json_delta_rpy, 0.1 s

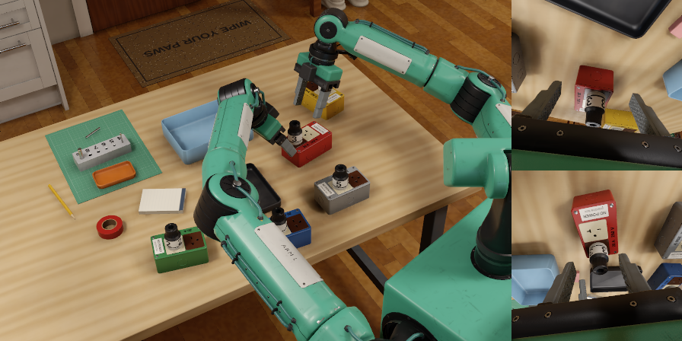R 732 -252 134, 1 35 -93, -100 4 0, 60. L 730 -145 90, -2 -49 -87, 100 -4 0, 95. Base. Camera -293 754 1242, 57 -46 -67, -66 -75 -5

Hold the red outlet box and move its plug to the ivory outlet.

{"right": {"position": {"x": -0.3, "y": 3.7, "z": -3.9}, "rotation": {"roll": 0.5, "pitch": -0.2, "yaw": 0.0}}, "left": {"position": {"x": -0.1, "y": -5.5, "z": -5.2}, "rotation": {"roll": -1.1, "pitch": 0.1, "yaw": 0.0}}}
